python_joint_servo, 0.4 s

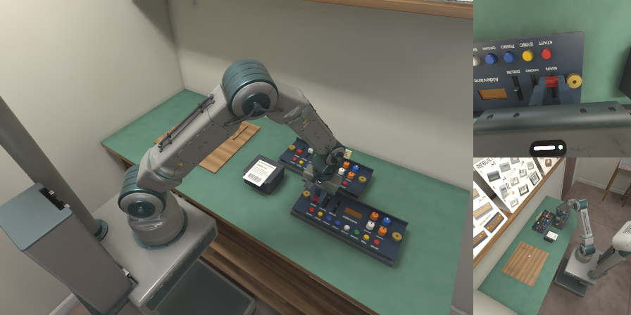R joints 48 42 10 101 -11 38 -30, 460 -331 63, -1 1 -100, 0 100 1, 19. Torso joints 597. Base. Camera -138 -483 820, 56 46 -69, 59 -81 -6
arm.servo_j([0.829, 0.740, 0.183, 1.770, -0.197, 0.658, -0.531])
arm.gripper.move(0.019)
torso.move(0.597)
base.move(0.000, 0.000, 0.000)

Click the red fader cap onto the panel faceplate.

arm.servo_j([0.825, 0.764, 0.177, 1.764, -0.201, 0.642, -0.529])
arm.gripper.move(0.000)
